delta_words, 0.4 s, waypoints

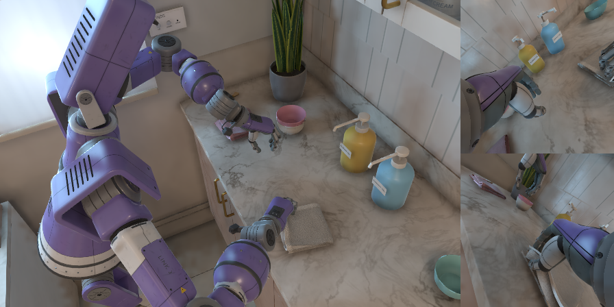R 63 952 682, 20 91 36, 45 -41 80, 29, tips 15 25 125, 21 69 126, 4 69 126, -13 69 122. L 32 858 884, 9 100 1, -99 9 -11, 29, tips 15 -25 124, 21 -69 125, 4 -69 125, -12 -69 122. Camera 983, -7 70 71, 100 9 0

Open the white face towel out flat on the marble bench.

R right 0 close 18t500509500i500490500m500490500r500491500 L right 0 close 1t500500500i500501500m500500500r500500500
